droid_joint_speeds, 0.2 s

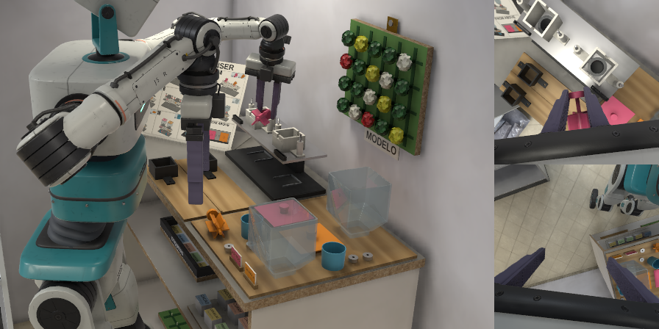R joints 153 73 -114 118 123 -114 48, 301 -345 380, 0 0 -100, 0 100 0, 128. L joints 100 65 -88 104 89 -110 -70, 426 396 249, -4 21 -98, 95 -29 -11, 30. Torso joints 394. Base. Camera 403 -1470 908, -1 92 -40, 100 2 2

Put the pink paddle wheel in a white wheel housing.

[0.00, 0.00, 0.00, 0.00, 0.00, 0.00, 0.00, 0.00, -0.01, 0.07, 0.02, -0.09, 0.03, -0.07, 0.36, 1.00, 0.000, 0.000, 0.000, 0.00]
